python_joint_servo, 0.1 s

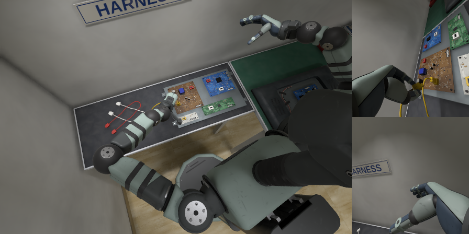R joints 138 92 79 118 51 -9 -10, 480 -306 457, 36 80 -48, 93 -36 9, 81, tips 13 -10 103, 18 89 104, 3 90 105, -11 90 102. L joints 94 34 64 109 19 22 -85, 507 15 124, 22 -9 -97, -56 80 -20, 6, tips 13 -25 104, 14 -51 105, 6 -37 55, -8 -36 49. Torso joints 764. Base. Camera 163 221 985, 29 -19 -94, -53 -85 1
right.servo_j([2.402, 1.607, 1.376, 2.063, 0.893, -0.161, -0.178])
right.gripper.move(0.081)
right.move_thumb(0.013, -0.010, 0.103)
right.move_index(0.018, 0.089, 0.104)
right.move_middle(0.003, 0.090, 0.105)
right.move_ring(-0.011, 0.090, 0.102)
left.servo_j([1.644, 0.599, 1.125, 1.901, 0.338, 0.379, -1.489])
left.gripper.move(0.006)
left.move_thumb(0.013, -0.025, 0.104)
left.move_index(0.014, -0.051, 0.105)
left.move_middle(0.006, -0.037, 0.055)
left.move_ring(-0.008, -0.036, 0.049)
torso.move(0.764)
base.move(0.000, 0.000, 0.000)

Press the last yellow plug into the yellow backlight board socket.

left.servo_j([1.656, 0.606, 1.084, 1.951, 0.278, 0.377, -1.654])
left.gripper.move(0.000)
left.move_thumb(0.014, -0.030, 0.103)
left.move_index(0.014, -0.046, 0.104)
left.move_middle(0.005, -0.037, 0.055)
